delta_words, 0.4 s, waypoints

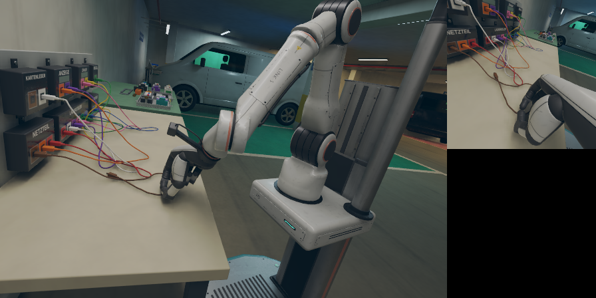R -105 354 585, -34 94 -11, -31 0 95, 0, tips 25 55 154, 26 80 156, 9 63 93, -14 59 85, -31 58 76. Base. Camera 1210, 6 31 95, 98 -18 0

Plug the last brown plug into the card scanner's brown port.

R up 1 tipaway 0 open 17t500484501i499514500m499499510r500499508l501497508 B500500500
